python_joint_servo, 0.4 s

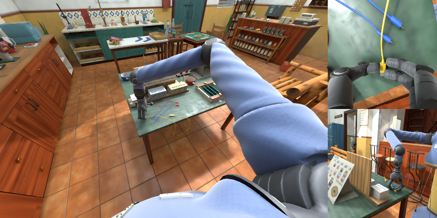R joints 94 19 -113 95 -68 2 6, 753 -6 13, -1 1 -100, -94 33 1, 12, tips 0 -19 159, 15 17 161, -15 14 158. Torso joints 656. Base. Camera 134 -23 713, 67 -17 -72, -24 -97 0
arm.servo_j([1.646, 0.324, -1.966, 1.666, -1.189, 0.039, 0.106])
arm.gripper.move(0.012)
arm.move_thumb(0.000, -0.019, 0.159)
arm.move_index(0.015, 0.017, 0.161)
arm.move_middle(-0.015, 0.014, 0.158)
torso.move(0.656)
base.move(0.000, 0.000, 0.000)

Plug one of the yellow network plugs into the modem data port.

arm.servo_j([1.640, 0.320, -1.972, 1.664, -1.190, 0.035, 0.105])
arm.gripper.move(0.019)
arm.move_index(0.015, 0.018, 0.160)
arm.move_middle(-0.015, 0.025, 0.165)
